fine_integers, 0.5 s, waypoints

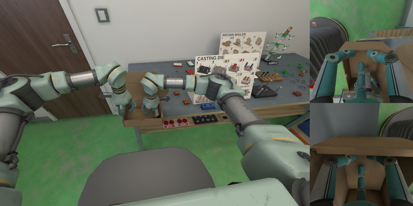R 509 -50 18, 3 0 -100, -84 54 -3, 31, tips 0 -23 146, 21 12 146, -21 12 146. L 492 95 85, 1 1 -100, 90 44 1, 31, tips 0 23 146, 21 -12 146, -21 -12 146. Base. Head -8 48. Camera 98 -11 562, 66 -9 -74, -14 -99 0
50858,-4998,1763,-14974,27296,-289,3099,0,-2271,14572,2088,1207,14609,-2062,1160,14640,49219,9494,8495,16529,26637,183,3125,0,2300,14624,2081,-1221,14568,-2051,-1196,14634,0,0,0,-1396,8364

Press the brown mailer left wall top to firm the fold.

50889,-5181,50,-14999,27282,-268,4437,0,-2568,14659,3260,2522,15145,-2069,1095,14662,49273,9538,7317,16578,26713,109,1874,0,1748,14390,1284,-784,14255,-1151,-696,14234,14,2,1,-1389,8361
